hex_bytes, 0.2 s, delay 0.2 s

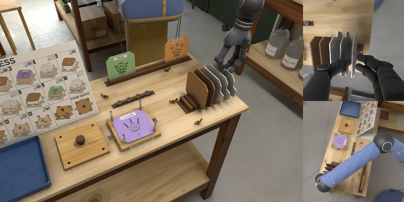R 301 624 826, -15 99 -7, 88 17 44, 12, tips 0 -17 176, 15 18 177, -15 17 178. Base. Camera 1626, 0 70 71, 100 0 0

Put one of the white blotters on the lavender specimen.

800800800800800800F0F8007BE81F80082C812800831813800800800
